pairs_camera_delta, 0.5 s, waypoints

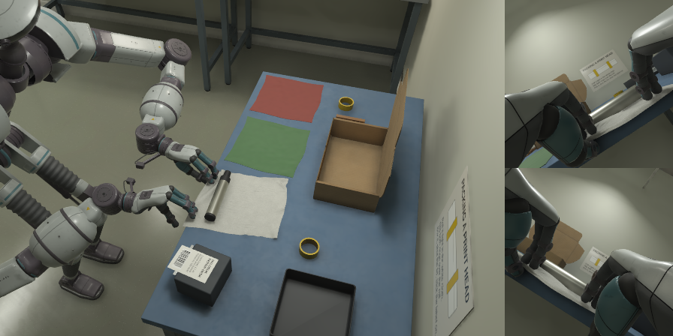R -198 138 1345, 78 50 37, 60 -46 -65, 76, tips 13 -27 146, 30 69 155, 5 70 155. L -147 35 1437, 65 69 31, -64 28 72, 11, tips 22 -38 153, 30 -69 155, 6 -71 155. Base. Camera 1939, 0 -68 -74

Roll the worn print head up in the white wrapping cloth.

R: position x=+1 y=+1 z=+1 rotation rx=+0.0 ry=-0.1 rz=+0.1 grip=-2 thumb thumb_x=+0 thumb_y=+0 thumb_z=+0 index index_x=+1 index_y=-2 index_z=-1 middle middle_x=+0 middle_y=-1 middle_z=+0 | L: position x=+0 y=+1 z=+2 rotation rx=+1.9 ry=-3.5 rz=+3.2 grip=+1 thumb thumb_x=+1 thumb_y=+4 thumb_z=+2 index index_x=+0 index_y=+1 index_z=+0 middle middle_x=-1 middle_y=+3 middle_z=-1 | base forward=+0 left=+0 turn_left=+0.0
